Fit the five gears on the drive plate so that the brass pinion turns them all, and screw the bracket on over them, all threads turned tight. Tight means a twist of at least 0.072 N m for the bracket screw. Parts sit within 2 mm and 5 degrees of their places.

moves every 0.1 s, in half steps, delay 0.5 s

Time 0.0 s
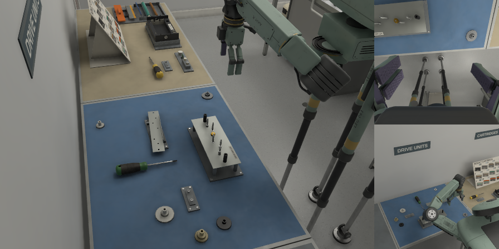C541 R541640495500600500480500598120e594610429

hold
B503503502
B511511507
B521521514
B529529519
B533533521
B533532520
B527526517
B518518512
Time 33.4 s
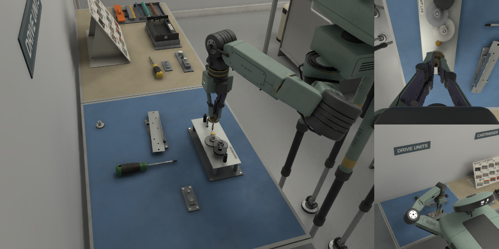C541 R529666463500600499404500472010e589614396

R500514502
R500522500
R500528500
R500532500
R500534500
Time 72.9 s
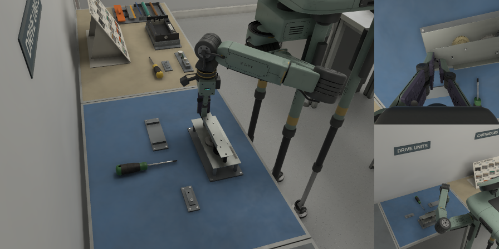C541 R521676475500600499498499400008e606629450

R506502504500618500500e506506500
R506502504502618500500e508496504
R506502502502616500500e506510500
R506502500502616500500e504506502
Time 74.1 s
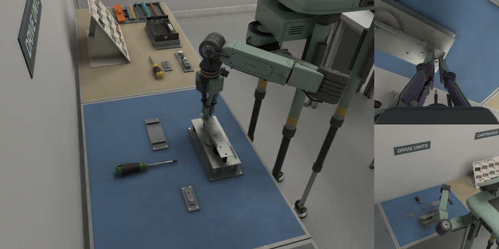C541 R524676476500600500441500581008e609630451

hold
R500502502500498500510
R500502502500498500505
hold
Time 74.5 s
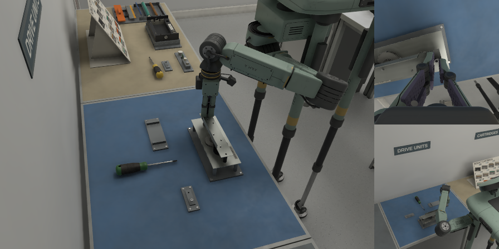C541 R524676475500600500500500600008e609634450

hold
R500502500500492500500
R500502502500454500500e510472508
R500502504500410500500
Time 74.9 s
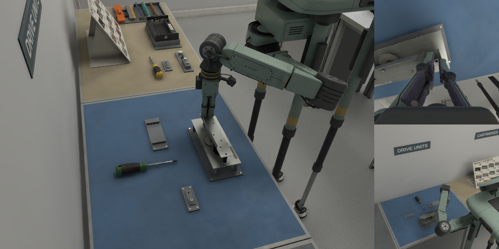C541 R524676475500600500500500600010e609635450

R500502506500384500500
R498502506502382500500
R496500506502382500500e509438524
R494500506500382500500e501456516
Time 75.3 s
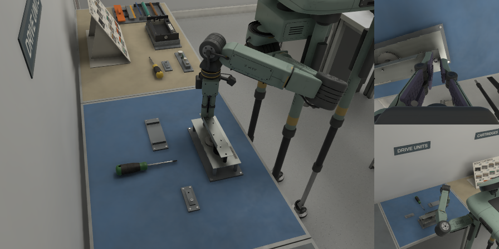C541 R524675476500600500496500600013e609634450

R494500504500382500500e498472510
R492500500500382502500e496500498
R494500498500382502500e496498500
R492500498500384500500e492502496
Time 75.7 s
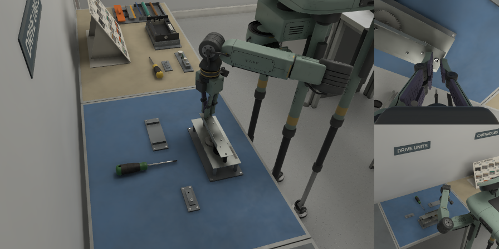C541 R524675477500600500427500568013e611624453

R494500498500382500500e494502496
R494500496500384500500e494496500
R496500494500384500500e498502498
R496500494500384500500e500498500
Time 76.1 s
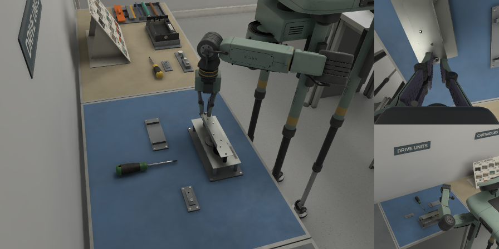C541 R523675477500600500400500491013e610617455

R498500494500384500500e500504498
R500500494500384500500e502506498
R500500494500384500500e504498502
R502500492500384500500e504504500
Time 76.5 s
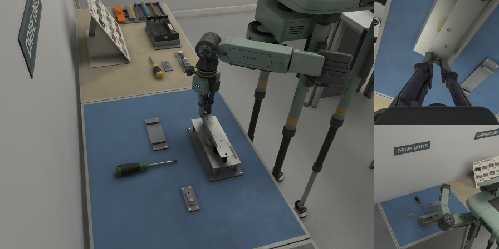C541 R521675476500600500440500420013e609617455

R504500494500384500500e508496504
R504502494500382500500e508500502
R506500496498382500500e508496504
R506500498500384500500e508502502
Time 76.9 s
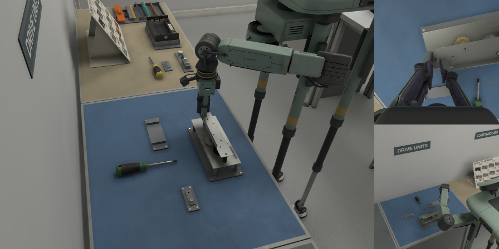C541 R521675475500600500519500402013e609618454

R506500498500384500500e508504502
R506500500500390500500e506502502
R504500500500428500500
hold
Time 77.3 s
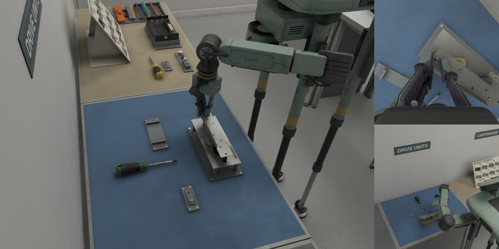C541 R522675474500600500586500449013e610617455

hold
hold
R500500500500500500487
hold
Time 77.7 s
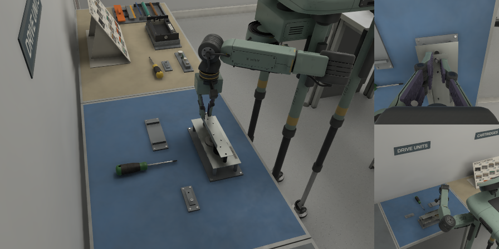C541 R523675474500600500597500524013e612618456

hold
R500500500
hold
hold
R498500500500526500500
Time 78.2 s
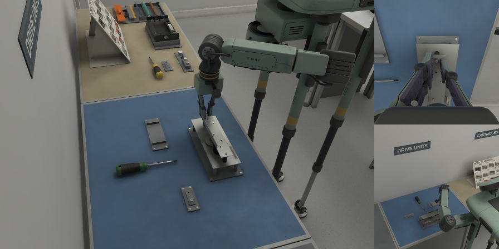C541 R523675474500600500596500529012e612617456

R496502500500570500500
R494502500500602500500
R494502502500614500500
R494502504500616500500
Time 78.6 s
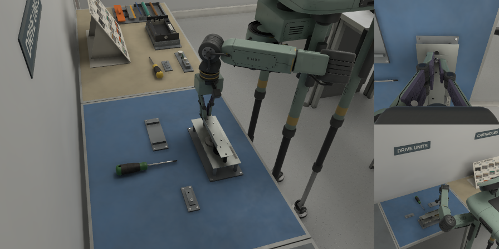C541 R523675474500600500596500529008e612617456

R494502504500618500500e487526487
R494502506500618500500e490516492
R496502506500616500500e496500498
R496502508502616500500e494508496
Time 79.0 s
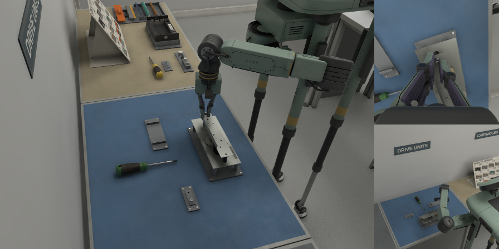C541 R523675474500600500599500488008e610622453

R498502508502618500500e498500500
R500502508502618500500e494508498
R500502508500616500500e500498500
R502502508500616500500e502510496
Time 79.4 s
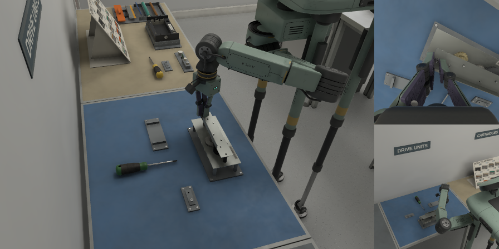C541 R522675474500600499558499418008e607629450

R504502506502616500500e504504500
R504502506502616500500e506500502
R506502506502618500500e508500502
R506502504500616500500e506506500
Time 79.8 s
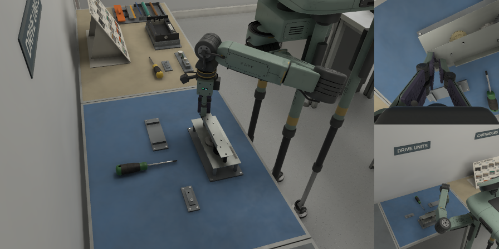C541 R521676476500600500478500402008e606629450

R506502502500616500500e508508500
R506502500502618500500e510498504
R506502500502618498500e508500502
R506502498500616498500e506494504
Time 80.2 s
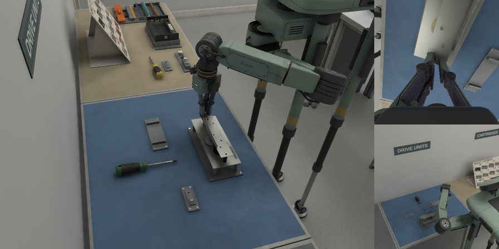C541 R522676477500600500413500451008e607629450

R504502498500616500500e506496504
R504502496500616500500e506500502
R502502496500618500500
R502502496500592500500e492530492
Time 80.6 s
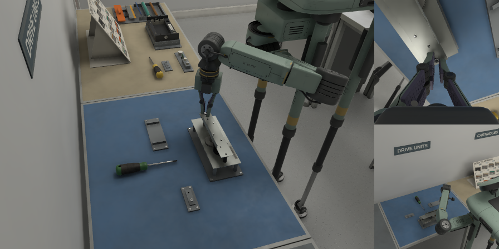C541 R523676477499600500405500531008e609630451

R500502498500548500500
hold
hold
R500502502500500500510
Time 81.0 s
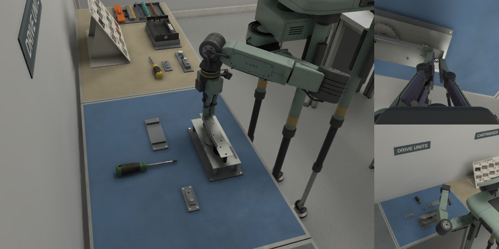C541 R524676476500600500469500595008e610631451

R500502502500500500505
hold
hold
R500502500500492500500
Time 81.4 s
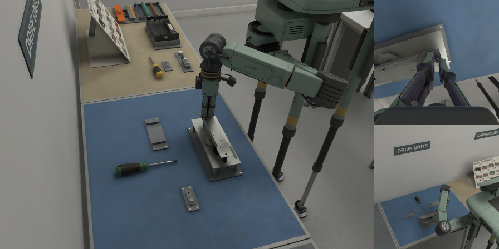C541 R524676475500600500500500600008e609633450

R500502502500452500500
R500502504500410500500
R500502506502388500500e509444520
R498502508502382500500
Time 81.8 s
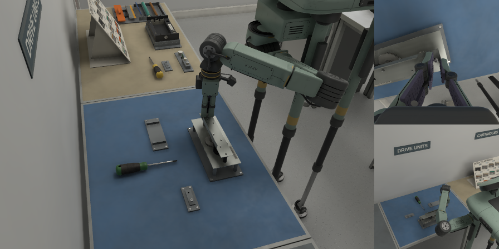C541 R524676476500600500501500600012e609633450

R496502506500384500500
R494502504500382500500e499460514
R494502502500380500500e498476508
R492502500502382502500e496498500
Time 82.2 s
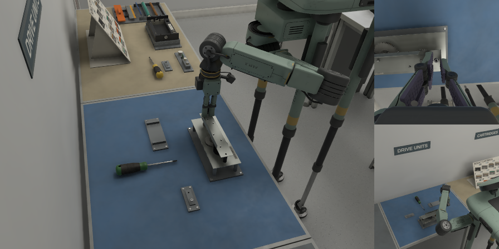C541 R524676476500600499470500595013e610630451

R492502500500382500500e492498498
R492502498500384500500e494502496
R494502498500384500500e496512492
R494502496500384502500e496508496
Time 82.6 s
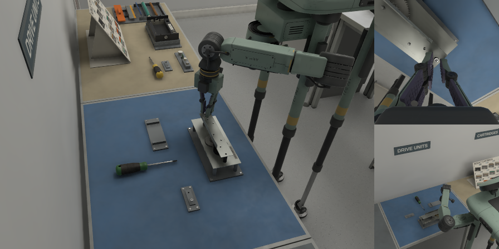C541 R524675477500600499409500542013e611618455

R496502494500384500500e496504498
R496502494500382500500e500490504
R496502494500382500500e500494502
R500502492500382500500e502504498
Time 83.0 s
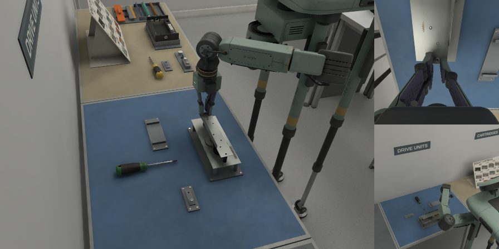C541 R522675477500600500408500460013e609617455

R500502492500384500500e504502500
R502502492500384500500e504506500
R504502494500382500500e506504502
R506502496500382500500e508506500
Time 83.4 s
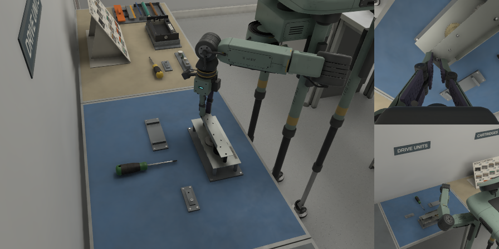C541 R521675476500600500467500406013e609617455

R506502496500384500500e508492506
R506502498500384500500e508496504
R508502498500382500500e508504502
R506502500500392500500e508502502
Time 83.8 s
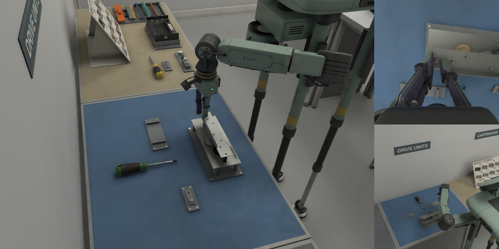C541 R521676475500600500548500412013e609617455

R504502500500430500500
hold
hold
hold
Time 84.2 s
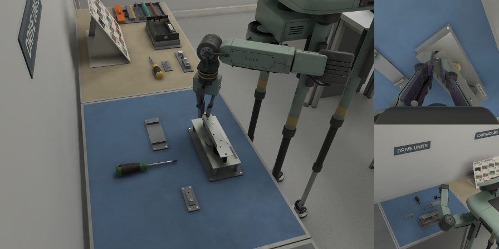C541 R522675474500600500597500478013e611617456

R500502500500500500494
R500502500500500500494
R500502500500500500494
R500500500500502500491
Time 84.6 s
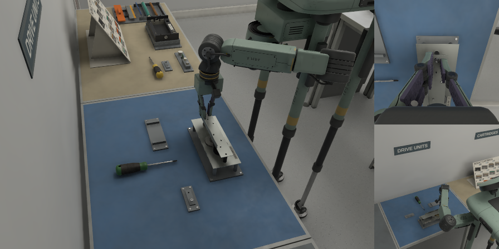C541 R523675474500600500596500529013e612616456

hold
hold
R498500500500524500500
R496500500500568500500e489540479
